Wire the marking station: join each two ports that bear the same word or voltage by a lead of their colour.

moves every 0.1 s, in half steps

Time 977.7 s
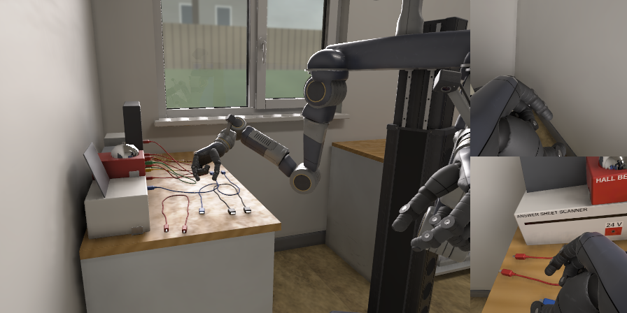C513 R478575494507568427400500490022t515521625i515573625m506544574r490540566l478539559e561581512 L555544338427568503505500600019t515476624i515429625m506457574r490460566l479461560e609576401

hold
R502514502
R499532504
R499556504
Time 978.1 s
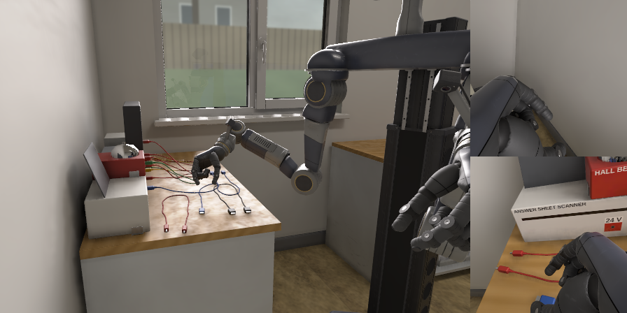C513 R477579494507568427400500490022t515521625i515573625m506544574r490540566l478539559e562581511 L555544338427568503505500600019t515476624i515429625m506457574r490460566l479461560e609576401

R500574502
R500564498
R501538496
R502516498
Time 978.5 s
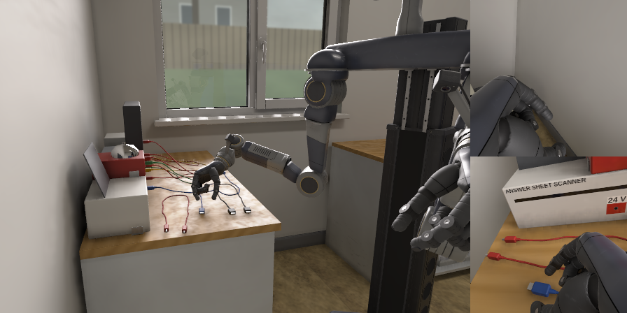C513 R477591494507568427400500490022t515521625i515573625m506544574r490540566l478539559e566582507 L554544338427568503505500600019t515476624i515429625m506457574r490460566l479461560e609576401

R502504500
hold
hold
R495506495t500505500i500496500
R489516490502498500500t500506500i500495500
